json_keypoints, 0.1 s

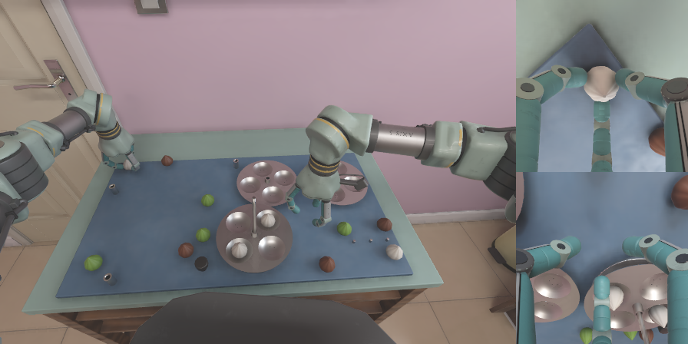R 475 -98 87, -2 2 -100, -82 57 3, 46, tips 0 -31 147, 26 15 147, -27 15 147. L 661 463 33, 18 10 -98, 98 -1 18, 30, tips 0 23 146, 21 -12 146, -19 -11 146. Base. Camera 108 7 598, 69 5 -72, 7 -100 0
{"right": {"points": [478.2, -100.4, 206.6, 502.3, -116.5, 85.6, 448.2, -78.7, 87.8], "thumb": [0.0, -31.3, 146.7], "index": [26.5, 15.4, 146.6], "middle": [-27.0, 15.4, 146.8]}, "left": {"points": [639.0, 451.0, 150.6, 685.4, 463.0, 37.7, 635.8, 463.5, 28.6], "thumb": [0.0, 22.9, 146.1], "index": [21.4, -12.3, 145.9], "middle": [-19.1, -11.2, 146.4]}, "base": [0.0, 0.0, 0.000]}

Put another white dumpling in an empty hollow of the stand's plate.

{"right": {"points": [456.7, -165.4, 202.5, 482.4, -182.0, 81.8, 427.2, -145.4, 83.2], "thumb": [0.0, -30.7, 146.7], "index": [26.4, 15.7, 146.5], "middle": [-27.1, 15.3, 146.7]}, "left": {"points": [638.8, 450.9, 150.7, 678.2, 462.9, 36.5, 642.8, 463.2, 30.0], "thumb": [0.0, 19.2, 145.2], "index": [16.7, -10.2, 144.9], "middle": [-15.1, -8.2, 144.4]}, "base": [0.1, 0.0, 0.000]}
